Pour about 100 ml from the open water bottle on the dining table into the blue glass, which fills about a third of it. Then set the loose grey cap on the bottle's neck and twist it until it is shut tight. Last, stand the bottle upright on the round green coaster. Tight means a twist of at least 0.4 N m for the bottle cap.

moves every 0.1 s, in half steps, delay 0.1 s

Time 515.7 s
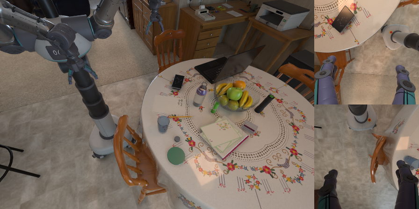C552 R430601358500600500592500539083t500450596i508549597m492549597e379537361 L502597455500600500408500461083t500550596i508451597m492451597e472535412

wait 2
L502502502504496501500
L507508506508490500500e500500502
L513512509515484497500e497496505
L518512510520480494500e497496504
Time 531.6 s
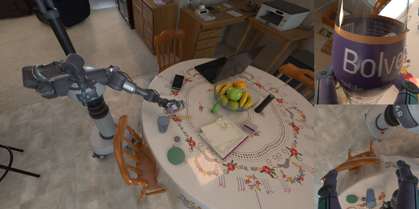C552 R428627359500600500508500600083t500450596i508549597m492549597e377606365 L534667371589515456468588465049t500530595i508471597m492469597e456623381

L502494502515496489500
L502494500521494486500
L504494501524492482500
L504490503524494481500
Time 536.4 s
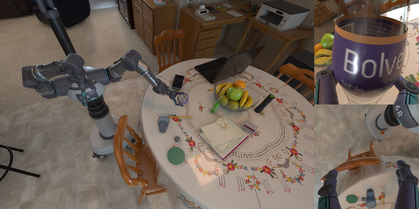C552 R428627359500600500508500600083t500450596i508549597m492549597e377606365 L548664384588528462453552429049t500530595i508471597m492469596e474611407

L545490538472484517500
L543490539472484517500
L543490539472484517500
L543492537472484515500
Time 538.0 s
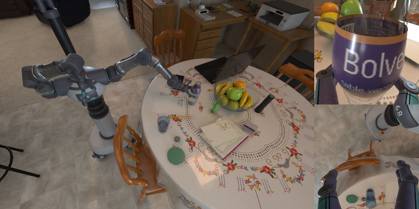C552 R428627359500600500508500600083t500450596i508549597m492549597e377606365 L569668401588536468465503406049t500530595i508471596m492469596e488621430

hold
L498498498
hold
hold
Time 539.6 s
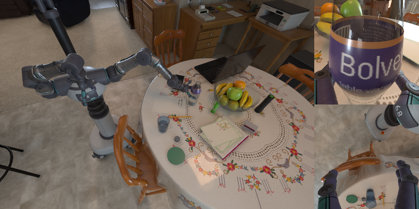C552 R428627359500600500508500600083t500450596i508549597m492549597e377606365 L569668401588535468465503406068t500540595i508461597m492459597e488621430

Lm500501500
Lt500499500m500502500
hold
L485496505m500501500e491486496
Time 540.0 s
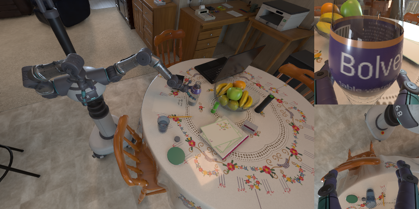C552 R428627359500600500508500600083t500450596i508549597m492549597e377606365 L568668401588536468465503406076t500544596i508457597m492457597e488621430

L458488514e473464501
L437478509500504500500t500497500i500503500m500503500e460448496
L425472489502512500500t500494500i500507500m500507500e452444484
L434470456504520501500t500491500i500510500m500510500e455456468
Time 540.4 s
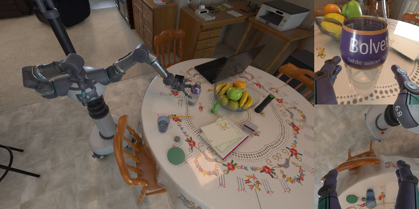C552 R428627359500600500508500600083t500450596i508549597m492549597e377606365 L560666403588536467464503407074t500543596i508458597m492458597e483614429

L456474424504528501500i500501500m500501500e472476466
L473476405504532501500t500489501i500509501m500509501e488492477
L478476399504534501500t500505500i500501500m500501500e498500491
L478478399504534501500t500503500i500504500m500504500e507506497
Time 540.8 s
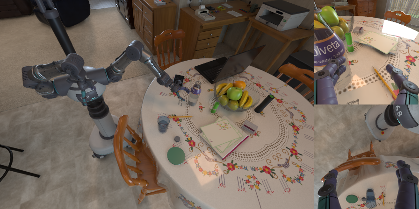C552 R428627359500600500508500600083t500450596i508549597m492549597e377606365 L549660387580537452447505416058t500533596i508464597m492464597e476608423

L478480399504536501500t500501499i500502499m500502499e516514501
L477486403506536501500t500496499
L480496410507536504500t500495500
L480504418510536502500t500481498i500514499m500514499
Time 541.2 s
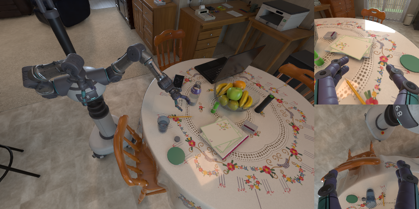C552 R428627359500600500508500600083t500450596i508549597m492549597e377606365 L544656365564540434426508433054t500534596i508469597m492469597e479611422

L482512427510536502500t500500501i500501500m500500501
L485522436512536502500t500502500i500499500m500498500
L488528449512534500500m500494500
L490534457514534501500
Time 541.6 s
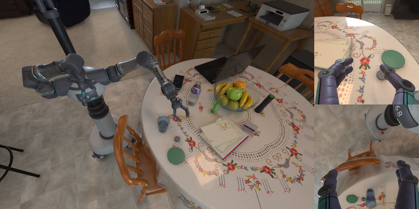C552 R428627359500600500508500600083t500450596i508549597m492549597e377606365 L540659348544547423411511456044t500528597i508473597m492473597e491626426

L489540463516534503500i500498500
L490548467516534503500
L490552469516534501500
L491548474514530501500
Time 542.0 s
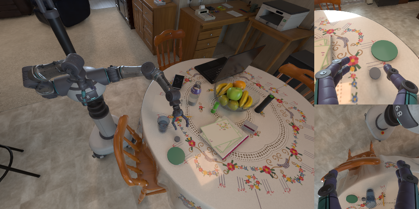C552 R428627359500600500508500600083t500450596i508549597m492549597e377606365 L538669340523557421403513481050t500531596i508470597m492470597e495640418

L492538480510524500500
L494524489506516499500
L497510495
hold
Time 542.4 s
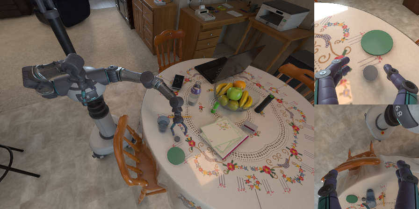C552 R428627359500600500508500600083t500450596i508549597m492549597e377606365 L536678336509564423401514500050t500531596i508470597m492470597e493647408

hold
L498520498502500500500t500498500i500502500m500502500
L495540495
L495542495t500492499i500506500m500506500
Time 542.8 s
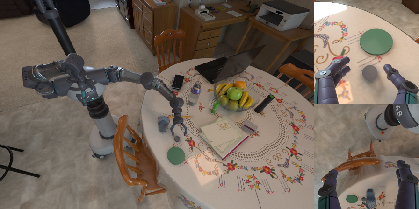C552 R428627359500600500508500600083t500450596i508549597m492549597e377606365 L536680335508564424401514501050t500531596i508470597m492470597e493648407

L496538497500500498500t500498500i500502500m500502500
L496532499t500494500i500505500m500505500
L498524500t500502500i500499500m500499500
L500512500
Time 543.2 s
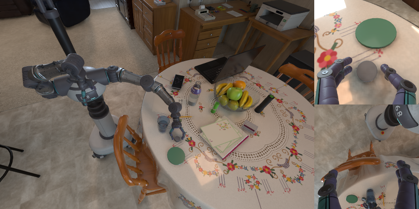C552 R428627359500600500508500600083t500450596i508549597m492549597e377606365 L535688335509565424401514501041t500526596i508474597m492474597e493652406

hold
hold
Lt500499500i500502500m500502500
Lt500495500i500505500m500505500
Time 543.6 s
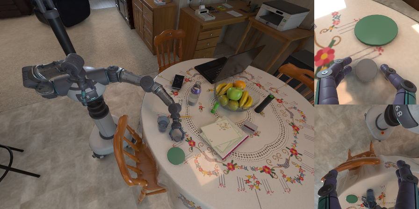C552 R428627359500600500508500600083t500450596i508549597m492549597e377606365 L535690335509565424401514501042t500526596i508473597m492473597e493653406

hold
Li500505500m500505500
Lt500495500i500505500m500505500
Li500505500m500505500
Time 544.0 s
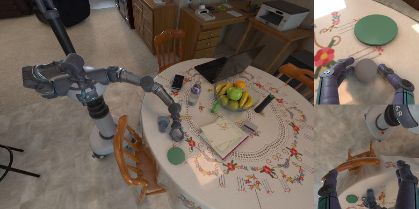C552 R428627359500600500508500600083t500450596i508549597m492549597e377606365 L535690335509565424401514501034t500522596i508477597m492477597e493653406

Lt500498500i500502500m500502500
Lt500492498i500506499m500507499
Lt500486495i500510497m500511497
Lt500484494i500511496m500513496
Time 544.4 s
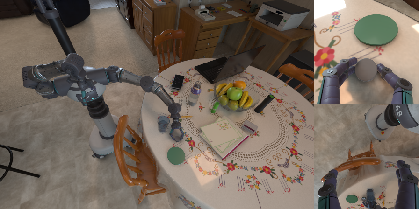C552 R428627359500600500508500600083t500450596i508549597m492549597e377606365 L535690335509565424401514501028t500520596i508481597m492480597e493653406

Lt500485495i500510497m500516495
Lm500518495
hold
Lm500517495
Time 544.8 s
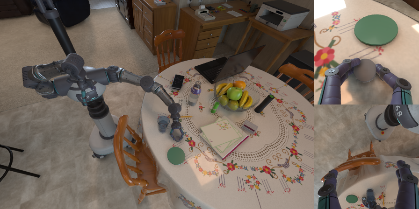C552 R428627359500600500508500600083t500450596i508549597m492549597e377606365 L535690335509565424401514501023t500517595i508486596m492480597e493653406

hold
L500494502t500488496i500506498m500512497
L504470503t500489497i500505498
L511444506498496500500t500490497
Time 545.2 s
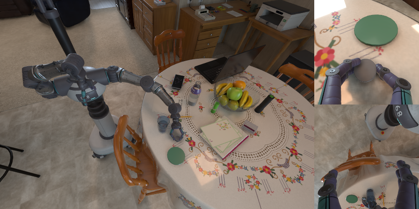C552 R428627359500600500508500600083t500450596i508549597m492549597e377606365 L535690335509565424401514501023t500517595i508486596m492480597e493652406

L523428519497486493500i500504499m500513497
L534422532498476489500t500490497m500512497
L541426539497470487500t500491498
L544434542497468487500i500503499
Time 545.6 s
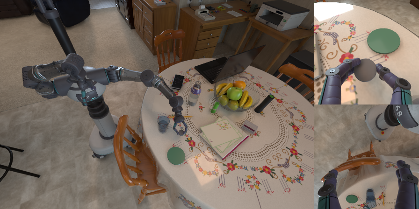C552 R428627359500600500508500600083t500450596i508549597m492549597e377606365 L540675339519563425402518491023t500517595i508486596m492480597e494644411

L544438546498468487500t500492498m500511497
L539440549498466487500t500493498i500502499m500509498
L533442556498464491500t500494498i500501499m500508498e494462538
L526446561497464495500t500495499i500500499m500507499e492462539
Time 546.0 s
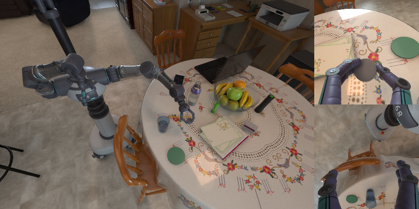C552 R428627359500600500508500600083t500450596i508549597m492549597e377606365 L550661349543559431410527467024t500518596i508486596m492480597e493634418

L519452565496464499500
L512458570498464502500t500493498i500502500m500510498
L505464575497464505500t500490497i500504500m500513497
L501466576496464507500
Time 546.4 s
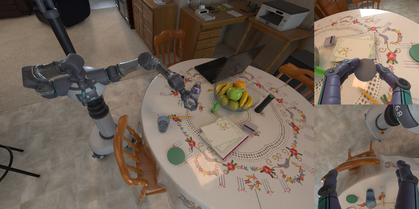C552 R428627359500600500508500600083t500450596i508549597m492549597e377606365 L555651363561556444423528443024t500518596i508485595m492479597e491625428

L499470573496466507500i500504499
L498474569498468508500t500493498i500502499m500509498e456442505
L497474573498466510500t500495499i500500499m500507499e437424477
L498466579496464507500t500496499i500499500m500506499e439434471
